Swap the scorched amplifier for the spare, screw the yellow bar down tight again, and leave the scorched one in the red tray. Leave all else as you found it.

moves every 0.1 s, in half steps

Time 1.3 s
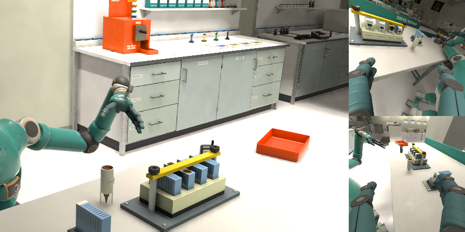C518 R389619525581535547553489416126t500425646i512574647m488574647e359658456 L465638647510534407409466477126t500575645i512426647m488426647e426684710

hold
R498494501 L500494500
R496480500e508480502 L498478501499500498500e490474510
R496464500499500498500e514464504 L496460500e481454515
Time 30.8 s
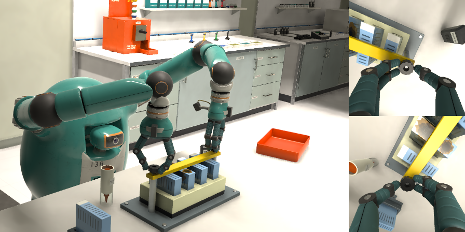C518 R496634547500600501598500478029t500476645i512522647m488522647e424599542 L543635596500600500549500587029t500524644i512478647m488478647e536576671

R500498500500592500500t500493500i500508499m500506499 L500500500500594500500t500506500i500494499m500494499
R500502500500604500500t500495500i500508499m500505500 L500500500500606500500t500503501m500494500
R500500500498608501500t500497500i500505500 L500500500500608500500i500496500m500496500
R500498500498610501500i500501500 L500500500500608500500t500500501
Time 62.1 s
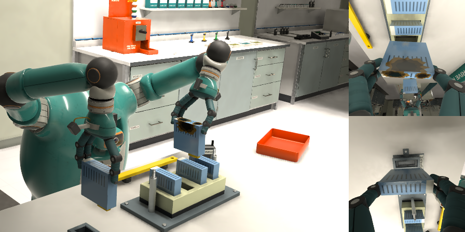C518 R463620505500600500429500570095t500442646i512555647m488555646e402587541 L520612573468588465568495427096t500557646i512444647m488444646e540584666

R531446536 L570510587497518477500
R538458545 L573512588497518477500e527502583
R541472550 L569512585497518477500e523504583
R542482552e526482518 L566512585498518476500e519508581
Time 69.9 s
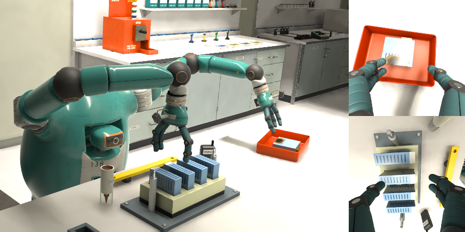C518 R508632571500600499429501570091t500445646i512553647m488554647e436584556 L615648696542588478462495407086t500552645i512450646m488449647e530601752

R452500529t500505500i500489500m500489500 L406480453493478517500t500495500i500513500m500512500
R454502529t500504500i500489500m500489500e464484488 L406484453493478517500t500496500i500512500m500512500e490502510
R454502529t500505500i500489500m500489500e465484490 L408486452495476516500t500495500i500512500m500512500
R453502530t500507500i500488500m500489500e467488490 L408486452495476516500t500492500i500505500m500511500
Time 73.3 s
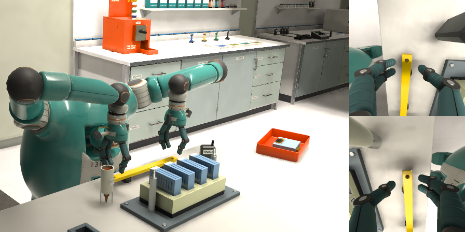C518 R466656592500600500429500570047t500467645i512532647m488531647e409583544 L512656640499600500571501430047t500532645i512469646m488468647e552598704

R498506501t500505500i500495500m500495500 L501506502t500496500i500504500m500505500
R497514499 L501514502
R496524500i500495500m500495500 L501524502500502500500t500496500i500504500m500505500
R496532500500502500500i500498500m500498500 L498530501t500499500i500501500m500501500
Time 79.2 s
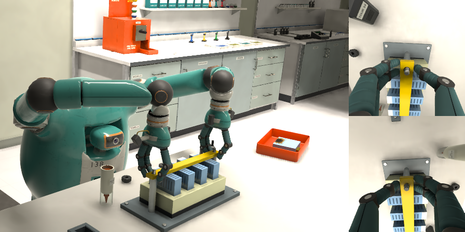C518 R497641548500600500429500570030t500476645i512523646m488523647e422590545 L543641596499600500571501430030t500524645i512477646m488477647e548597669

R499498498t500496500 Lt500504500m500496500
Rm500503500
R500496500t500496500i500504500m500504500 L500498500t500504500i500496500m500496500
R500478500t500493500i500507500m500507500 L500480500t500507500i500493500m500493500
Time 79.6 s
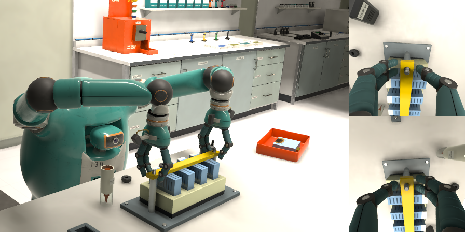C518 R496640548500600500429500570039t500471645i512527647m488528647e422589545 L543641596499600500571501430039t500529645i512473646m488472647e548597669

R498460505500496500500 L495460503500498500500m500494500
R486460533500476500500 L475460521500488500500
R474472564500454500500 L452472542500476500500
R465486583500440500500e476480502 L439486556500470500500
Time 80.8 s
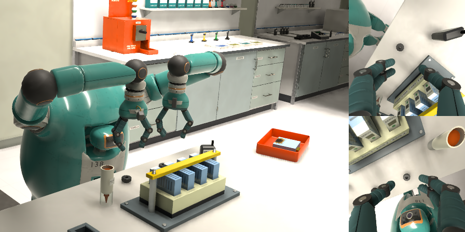C518 R477638593501600499411500455049t500466645i512533647m488533647e418585546 L510639626500600499599500487049t500534645i512467646m488468647e548588690

R481562545501434502500 L466562530501464502500
R485574535501436502500 L476574522501464502500
R489582526503438501500 L484582516501466502500
R493570517502450499500 L488570511501472502500
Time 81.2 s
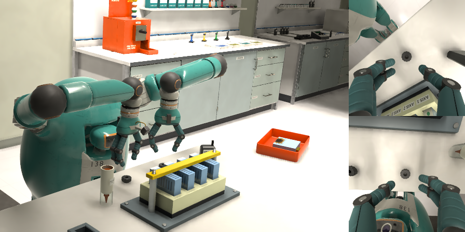C518 R475654600500600500442500419049t500466645i512533647m488533647e424594544 L505655631499600500599501513049t500534645i512467646m488468647e549590691

R496550509502466499500 L490550507500480500500
R496526505500482500500 L496526505500490500500
R498508501500494500500
hold
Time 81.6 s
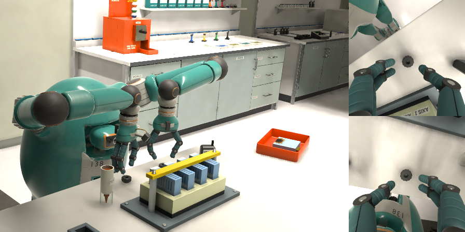C518 R474659600500600500452500412049t500466645i512533647m488533647e426598543 L504660632500600500598500519049t500534645i512467646m488468647e550592690

hold
R502510499t500504500i500496500m500496500 L502510499t500496500i500504500m500504500
R504524498i500497500m500497500e504506500 L504522498i500503500m500503500
R504534500t500503500i500497500m500497500 L504534500t500497500m500503500
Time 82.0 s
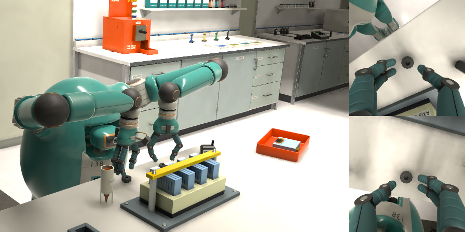C518 R475662600500600500451500413044t500469645i512530647m488530647e426599543 L504663631499600500598501519044t500531645i512470646m488470647e551594689

R504538500t500505499i500496499m500496499 L506538499t500495499i500504499m500504499
R502534499t500511497i500492498m500491498 L503534501t500490497i500508498m500509498
R500526500t500504500i500496500m500496500 L500524500t500497500i500504500m500504500
R500514500t500503501i500497501m500496501 L500514500t500497501i500503501m500504501
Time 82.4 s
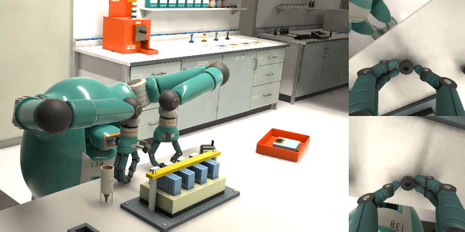C518 R475669600500600500451500413032t500476644i512525646m488524646e428603543 L505669631499600500598501519032t500525644i512475646m488476646e552597688

R500508500t500501502i500498501m500497501 Lt500499502i500502501m500503501
R500502500t500503501i500496501m500496501 L500502500t500497501i500504501m500504501
Rt500505500i500495500m500495500 Lt500496500i500505500m500505500
Rt500503500i500495500m500498500 Lt500495500i500505500m500505500
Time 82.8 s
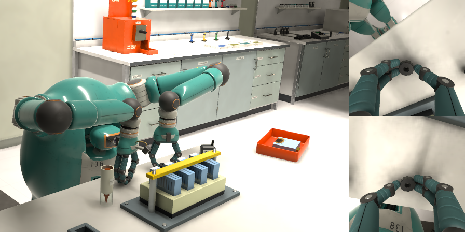C518 R475669600500600500451500413028t500477646i512522647m488522647e428603542 L505670631499600500598501519028t500523646i512478647m488478647e552598688

Rt500501500i500499500 Lt500499500i500505500m500501500
Rt500507497i500495498m500494498 Lt500495498i500503499m500504498
Rt500514495i500491497m500490497 L500500500t500489496i500507498m500509497
R500494500500498500500t500518493i500487496m500486496 L500496500t500483494i500511496m500513496
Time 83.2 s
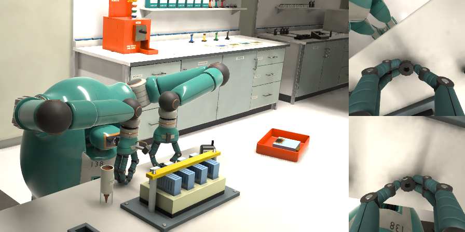C518 R475669600500600500451500413025t500479645i512521647m488521647e428603542 L505670631499600500598501519026t500522645i512479647m488480647e552598688

R500478500500488500500m500486496 L500480500500494500500t500483494i500512496m500513496
R501458497500476500500 L502462499500488500500i500513496m500513496
R504434491500464500500i500488496m500486495 L505442497500482500500e487466514
R507416487500452500500 L510426493500476500500m500514496e484460516
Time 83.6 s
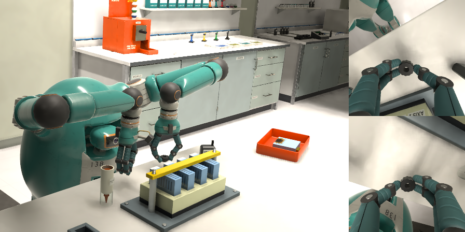C518 R476658599500600500471500404024t500480645i512520646m488521647e427600543 L506660631499600500596501529024t500521645i512480647m488480647e551593690

R508404485500444500500 L510414490500472500500e484460516
R509398479500438500500 L513408486500470500500e482460512
R512406471500436500500 L519408481500466500500
R517416461500434500500 L527408474500464500500
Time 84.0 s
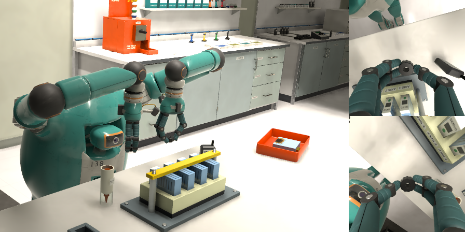C518 R477639595501600499511499401024t500479645i512520646m488521647e423593544 L508642628500600499588501548024t500521645i512480647m488480647e547585693

R522438445501434502500e495496498 L540426465503462501500
R527454433500434500500e485482501 L553442451502460499500
R533472418500434500500e480478502 L563464441502462499500
R535484410499436498500e488492500 L569480435499464498500
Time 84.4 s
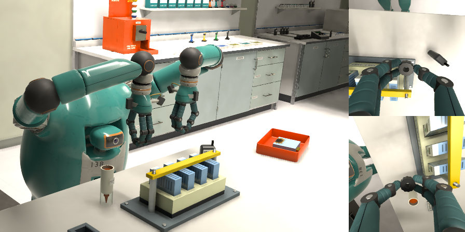C518 R484628578500600500561500421024t500479645i512520646m488521647e421590544 L521629616499600500568501574024t500521645i512480647m488480647e545581688

R538498402499436498500e496502497 L573498433499466498500
R540502401499436498500e504506498 L574502435499468498500
R540506401500438500500e515516499 L570506437499470498500
R537506409498442501500 L565506440499474498500
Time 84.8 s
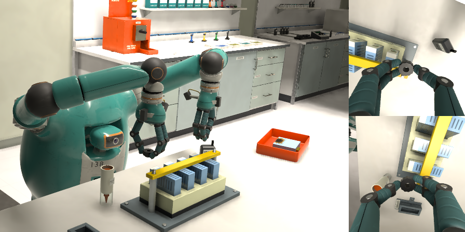C518 R492628557499600501590501457024t500479645i512520646m488521647e422592543 L536629602499600500548500588024t500521645i512480647m488480647e544583677

R529504427497454499500 L552504453499480498500
R520504448499466498500 L536504469499484498500
R511502474499482498500 L519500485
R503500494
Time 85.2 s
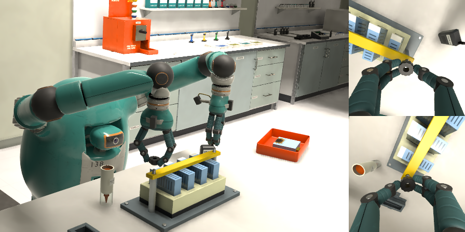C518 R496629547500600500597500476024t500479645i512520646m488521647e425595544 L543630596499600500540500592024t500521645i512480647m488480647e542585670

R501500502497498499500 L500500500
hold
R500502500
R500510500 L500508500
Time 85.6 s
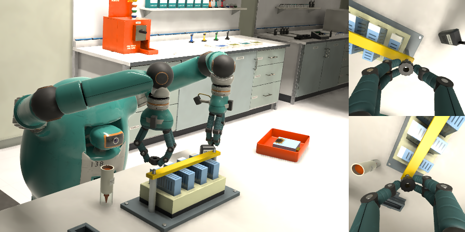C518 R496629548500600499597500477024t500479645i512520646m488521647e425595544 L543630596499600500540500592024t500521645i512480647m488480647e542585670

R500518500 L501516502
R500522500 L501520502
R500520500 L500518500
R500520500 L500520500
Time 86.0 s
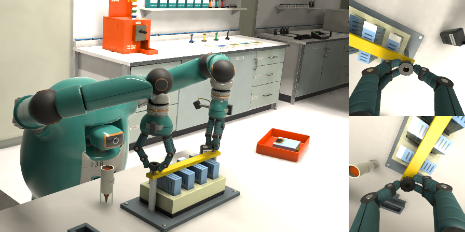C518 R496634547500600499597500477024t500479645i512520646m488521647e424597543 L543634596500600500540501592024t500521645i512480647m488480647e543586671

R500518500 L500518500
R500512500 L500512500
R500506500
hold
hold
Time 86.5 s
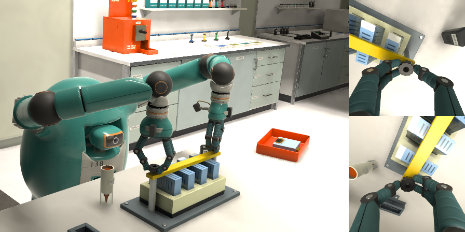C518 R496635548501600499597499476024t500479645i512520646m488520646e424598542 L543636596500600499540501592024t500521645i512480647m488480647e544587671

R498506501503516501500t500524489i500481493m500481493 L500504500503516501500t500475489i500519492m500520492
R498506501502536499500t500533482i500474489m500474489 L500504500503536501500t500467482i500526488m500527487
R499506503500564500500t500533482m500473488 L500504500500566500500i500527488m500528487
R499504503501590502500i500474488 L500502500500592500500t500466482
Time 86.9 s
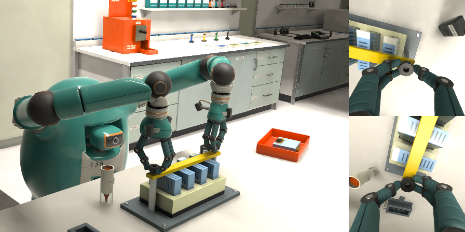C518 R496635548501600499588499452022t500481644i512520646m488520646e423597542 L543636596499600500563501578023t500521645i512481646m488481646e544588671

R499504503501604502500i500473488e500486504 L500502500502604499500m500527488
R499504503501606502500 L499502498502608499500
R499504503501606502500 L499502498500608500500
R501504502501606502500 L499502498500608500500
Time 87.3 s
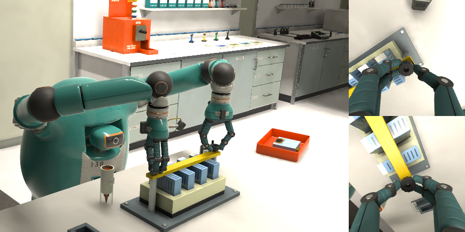C518 R496635548501600499529499404022t500481644i512520646m488520646e423595543 L543636596499600500599501511023t500520645i512481646m488481646e546592670

R501504502500606500500 L499502498500608500500e503508496
R501504502500606500500e497484506 L497502499500608500500
R501504502502606499500 L496502497500608500500
R501504502502606499500 L496502497500608500500
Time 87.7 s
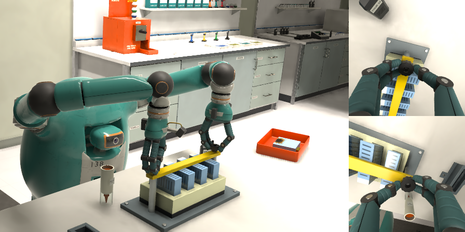C518 R497635548501600499453500412022t500481644i512520646m488520646e423592544 L543636596499600500578501437023t500520645i512481646m488481646e546594669

R500504500503606501500 L495502498500608500500
R500504500501606502500 L496502500500608500500
R500504500500606500500e497484506 L496502500500610500500
R500504500500606500500 L496502500500610500500
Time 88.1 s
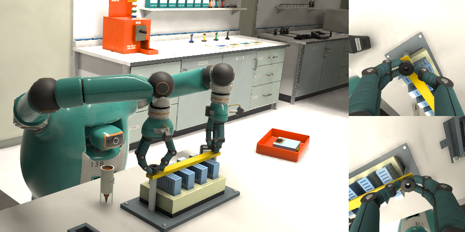C518 R497635548500600499404500471022t500481644i512520646m488520646e423589546 L543636596499600500509500400023t500520645i512481646m488481646e547597668

R500504500500606500500 L496502500498608501500
R500504500500606500500 L496502500498608501500
R500504500500606500500 L496502500500608500500e497492504
R497504499500606500500 L496502502500608500500
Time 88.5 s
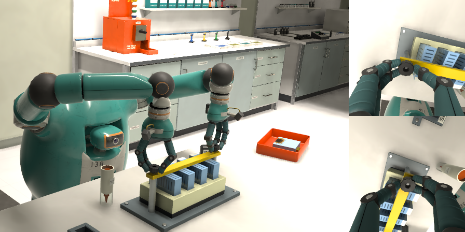C518 R497635547500600499412500547022t500481644i512520646m488520646e423586547 L543636596500600500435500424023t500520645i512480646m488481646e547598668

R497504499499606498500 L496502502500608500500
R497504499500606500500e496480509 L496502502501608502500
R497504499500606500500 L496502502501610502500e499496503
R497504499500606500500 L498502501501610502500e497488506
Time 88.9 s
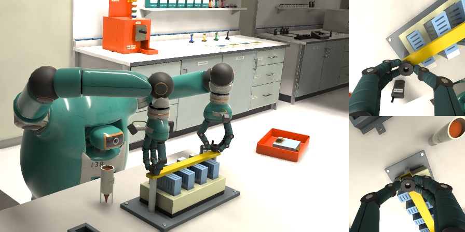C518 R497635547500600500461500592022t500481644i512520646m488520646e422582549 L543636596500600500401500483023t500520645i512480646m488481646e548598668

R497504499500606500500 L498502501500608500500
R497504499500606500500 L498502501500608500500
R497502499498606501500 L499502503501608502500e502500504
R496502500498606501500 L499502503501608502500e500492504
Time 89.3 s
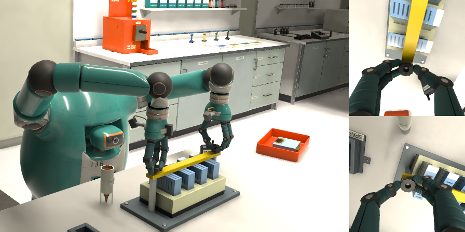C518 R496635547501600500547500588022t500481644i512520646m488520646e421579551 L543636596500600500426500567023t500520645i512480646m488481646e548598668

R496502500500606500500 L500502500501608502500
R496502502500598500500t500525488i500480492m500479492 L500502500501602502500t500474488i500521492m500521492
R498502501499566503500t500509497i500493498m500493498 L499502498500568500500t500491497i500507498m500507498
R501502502499528503500t500499500i500501500m500501500 L498502496500528500500t500501500i500499500m500499500
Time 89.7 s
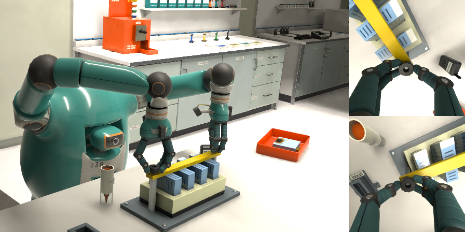C518 R496635547501600500591499541023t500480645i512520646m488520646e421576553 L543636596499600499484500599023t500521645i512480646m488481646e548599668

R501500502500498500500t500498500i500502500m500502500 L498500496502498499500t500502500i500498500m500498500
R501500502500474500500t500497500i500503500m500503500 L497498499502474499500t500502500i500497500m500497500
R501498502500438500500t500497500i500504500m500504500 L497498499500440500500t500503500i500496500m500496500e495488503
R500498500500408500500t500495500i500505500m500505500 L500498500498408501500t500505500i500494500m500493500
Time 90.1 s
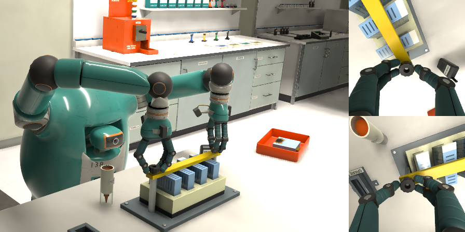C518 R496635548500600500581500558030t500476645i512523646m488523646e421577553 L543636596500600500465500594030t500524645i512477646m488477647e548598668

R502498499500394500500t500494500 L500498500500394500500
R502506499501392502500t500496500 L500504500501392502500m500496500
R502502499500392500500 L502502499500392500500m500499500
R500500500500392500500 L502500499500390500500e496482505
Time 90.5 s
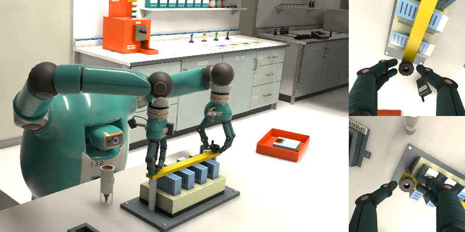C518 R496635548500600500515500599039t500471645i512527646m488527646e421581550 L543636596499600500408499540039t500529645i512473646m488472647e547596669

R498500501500390500500e500512491 L500500500500390500500
R498500501500390500500 L500500500500390500500
R500498500500392500500 L500498500500392500500
R502502499500392500500 L501502502500392500500
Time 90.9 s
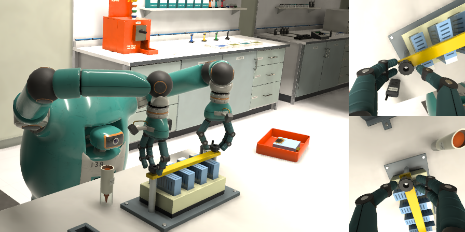C518 R496635548500600499438501578039t500471645i512527646m488527646e421584548 L543635596499600500408499460039t500529645i512473646m488472647e546592669

R502502499500392500500 L501502502500392500500
R500500500500392500500 L500500500500390500500e492482502
R500500500500390500500 L499500498500390500500
R501500502500390500500 L500500500500392500500
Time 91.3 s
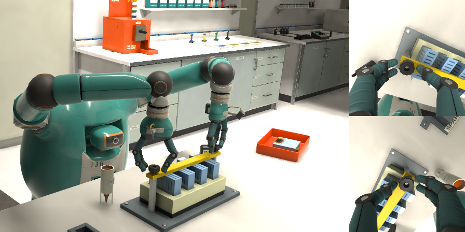C518 R496635548501600499402501519039t500471645i512527646m488527646e422588546 L543635596499600500457500410039t500529645i512473646m488472647e544589670

R500504500501392502500e504512495 L502502499500392500500
R502500499500392500500 L502500499500392500500
R500500500500392500500 L500500500500392500500
R498500501500390500500 L500500500500390500500e489480501
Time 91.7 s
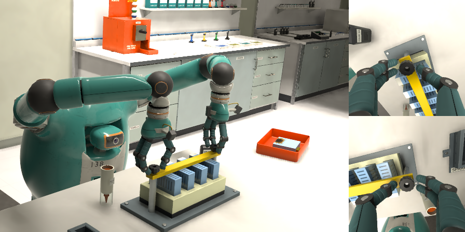C518 R496635548500600500425500434039t500471645i512527646m488527646e423591545 L543636596500600500545500411039t500529645i512473646m488472647e543587671

R501500502500390500500 L500500500500390500500
R500500500500392500500 L500500500500392500500
R500502500500392500500 L501502502501392502500
R502500499500392500500e501508497 L500500500500392500500
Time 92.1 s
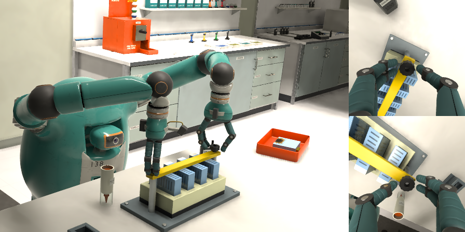C518 R496635548501600500497500400039t500471645i512527646m488527646e423594543 L543636596499600500596501472039t500529645i512473646m488472647e541583671

R500500500500390500500 L500498500500392500500e485476497
R500500500500390500500 L500500500500390500500
R500502500500392500500 L500500500500390500500
R500504500500392500500 L501504502500392500500
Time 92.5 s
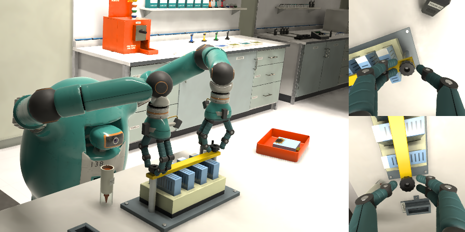C518 R496635548501600500564499423039t500471645i512527646m488527646e424596543 L543636596500600500591500542039t500529645i512473646m488472647e538578671

R500504500500392500500 L503504501500392500500
R500502500500398500500t500503500i500497500m500496500 L500502500500398500500t500496500i500504500m500504500
R500500500500434500500t500504500i500496500 L500500500500434500500t500495500m500505500
R500500500498474501500m500496500 L500500500500474500500i500504500m500505500
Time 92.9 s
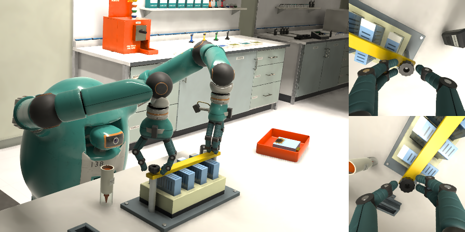C518 R496635548501600500599499490035t500473645i512525646m488525646e424599542 L543636596500600500535500594034t500526645i512475646m488475647e536576671

R500500500498494501500t500504500i500496500m500496500 Lt500495500i500504500m500505500
Rt500504500i500496500m500496500 Lt500495500i500504500m500505500
Rt500504500i500496500m500496500 Li500504500m500505500
Rt500499500i500496500m500496500 Lt500499500i500499500m500501500
